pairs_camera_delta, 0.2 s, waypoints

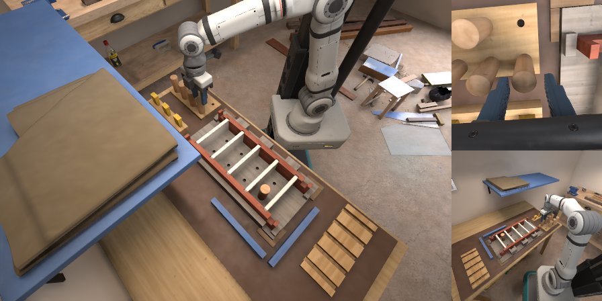R -96 -196 768, 1 50 86, 69 62 -37, 41. Base. Camera 683, -1 -49 -87

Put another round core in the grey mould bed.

position x=-1 y=+5 z=+13 rotation rx=+0.2 ry=-0.1 rz=+0.1 | base forward=+0 left=+0 turn_left=+0.0
